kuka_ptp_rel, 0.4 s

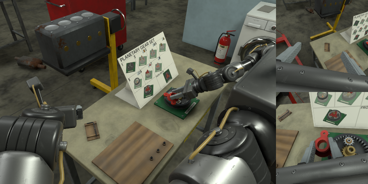R joints 37 55 -79 130 1 -54 -114, 477 -197 120, 72 34 -61, 42 -91 0, 36. L joints 51 87 -28 132 -54 -3 -77, 491 382 403, 72 -40 -56, -53 -84 -8, 110. Torso joints 824. Base. Camera 45 527 821, 53 -56 -64, -72 -69 1

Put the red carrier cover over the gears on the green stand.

R: PTP_REL {A1 -0.44, A2 7.71, A3 1.66, A4 -2.77, A5 -0.86, A6 7.14, A7 4.68}
R: GRIP(26.4)
L: PTP_REL {A1 0.00, A2 -0.08, A3 -0.01, A4 -0.13, A5 -0.04, A6 0.02, A7 -0.09}
